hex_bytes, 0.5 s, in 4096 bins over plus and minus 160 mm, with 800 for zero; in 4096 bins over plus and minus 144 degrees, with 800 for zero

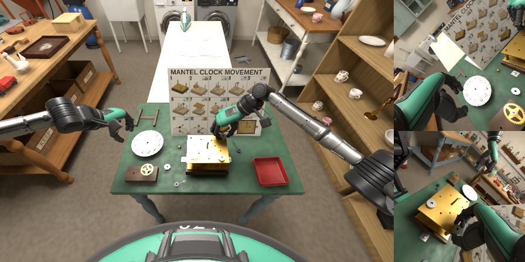R 104 519 388, 0 100 0, -100 0 -7, 22, tips 15 27 124, 24 63 126, 6 64 125, -10 41 56, -22 42 51. L -251 458 350, -1 100 0, -25 0 -97, 36, tips 15 -21 124, 23 -72 125, 6 -72 125, -10 -40 66, -22 -40 60. Base. Head 0 52. Camera 1489, 0 78 62, 100 0 0

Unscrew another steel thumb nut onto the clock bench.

8027F6807801800B3FB0F7FF7F08008038547FB80082C80C8077EB84C7FE7F3831800800800800800800A11800800800800800800800800800800800800800800800800800800800800
